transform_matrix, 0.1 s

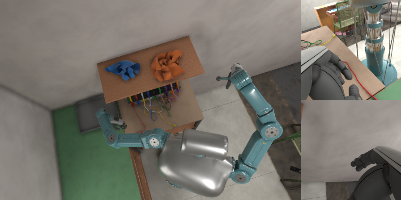R 472 -23 654, 0 0 -100, 100 0 0, 96, tips 15 -12 123, 21 106 124, 4 106 125. L 36 574 102, -43 -25 -87, -51 86 1, 5, tips 18 -32 106, 18 -62 108, 6 -43 74. Base. Camera -89 114 1653, 27 21 -94, 39 -92 -9
right matrix: -0.001 1.000 -0.002 0.472 1.000 0.001 -0.002 -0.023 -0.002 -0.002 -1.000 0.654; gripper: 0.096; thumb: 0.015 -0.012 0.123; index: 0.021 0.106 0.124; middle: 0.004 0.106 0.125
left matrix: -0.740 -0.515 -0.433 0.036 -0.450 0.857 -0.250 0.574 0.500 0.010 -0.866 0.102; gripper: 0.005; thumb: 0.018 -0.032 0.106; index: 0.018 -0.062 0.108; middle: 0.006 -0.043 0.074
base: 0.000 0.000 0.000

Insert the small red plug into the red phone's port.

right matrix: -0.001 1.000 -0.003 0.472 1.000 0.001 -0.002 -0.023 -0.002 -0.003 -1.000 0.654
left matrix: -0.842 -0.241 -0.482 0.019 -0.206 0.971 -0.125 0.573 0.498 -0.006 -0.867 0.092; index: 0.018 -0.061 0.108
